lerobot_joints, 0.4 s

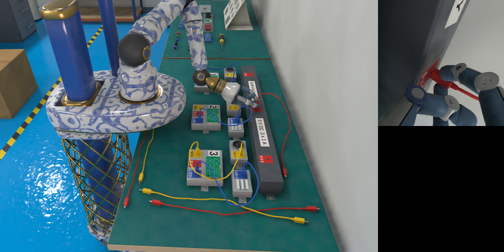R joints -66 67 -30 134 46 -54 38, 513 85 78, 90 -24 -37, 34 -17 93, 18, tips 0 28 101, 12 0 144, -10 5 144. Torso joints 589. Base. Camera 309 -985 780, -5 79 -61, 100 6 -2
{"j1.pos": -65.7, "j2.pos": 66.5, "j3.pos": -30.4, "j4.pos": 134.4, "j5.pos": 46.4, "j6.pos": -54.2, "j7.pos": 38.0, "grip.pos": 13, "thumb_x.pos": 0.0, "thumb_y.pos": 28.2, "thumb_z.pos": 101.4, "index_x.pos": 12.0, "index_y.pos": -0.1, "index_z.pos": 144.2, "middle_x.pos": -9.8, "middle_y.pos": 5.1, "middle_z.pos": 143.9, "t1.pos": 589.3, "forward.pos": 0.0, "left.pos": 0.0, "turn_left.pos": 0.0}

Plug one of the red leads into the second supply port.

{"j1.pos": -65.3, "j2.pos": 67.2, "j3.pos": -30.1, "j4.pos": 133.8, "j5.pos": 46.3, "j6.pos": -54.1, "j7.pos": 38.1, "grip.pos": 2, "thumb_x.pos": 0.0, "thumb_y.pos": 28.1, "thumb_z.pos": 101.5, "index_x.pos": -6.2, "index_y.pos": -3.3, "index_z.pos": 134.5, "middle_x.pos": 5.1, "middle_y.pos": -3.6, "middle_z.pos": 134.1, "t1.pos": 589.0, "forward.pos": 0.0, "left.pos": 0.0, "turn_left.pos": 0.0}
